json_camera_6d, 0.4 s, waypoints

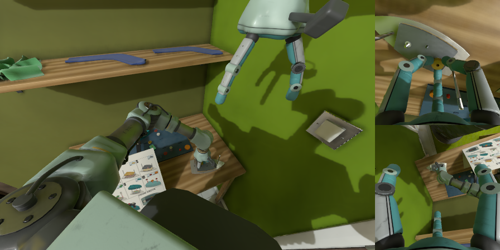R 130 -85 268, 0 72 70, -91 -29 30, 142, tips 0 -82 147, 71 41 147, -71 41 147. L 84 229 764, 3 68 73, -40 68 -62, 19, tips 0 18 146, 15 -8 147, -16 -8 146. Base. Camera 746, 0 -72 -70
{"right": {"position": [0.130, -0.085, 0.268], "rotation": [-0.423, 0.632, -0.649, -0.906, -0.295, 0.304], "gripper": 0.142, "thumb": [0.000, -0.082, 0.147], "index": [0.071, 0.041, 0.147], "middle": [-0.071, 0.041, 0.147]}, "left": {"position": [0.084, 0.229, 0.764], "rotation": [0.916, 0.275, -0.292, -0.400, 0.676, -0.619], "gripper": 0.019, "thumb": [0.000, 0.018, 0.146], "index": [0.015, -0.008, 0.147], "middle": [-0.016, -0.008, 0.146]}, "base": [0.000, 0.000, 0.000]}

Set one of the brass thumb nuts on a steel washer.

{"right": {"position": [0.130, -0.085, 0.268], "rotation": [-0.423, 0.633, -0.648, -0.906, -0.295, 0.303], "gripper": 0.142, "thumb": [0.000, -0.082, 0.147], "index": [0.071, 0.041, 0.147], "middle": [-0.071, 0.041, 0.147]}, "left": {"position": [0.084, 0.232, 0.766], "rotation": [0.916, 0.275, -0.293, -0.401, 0.676, -0.618], "gripper": 0.005, "thumb": [0.000, 0.009, 0.143], "index": [0.004, -0.002, 0.141], "middle": [-0.005, -0.002, 0.141]}, "base": [0.000, 0.000, 0.001]}
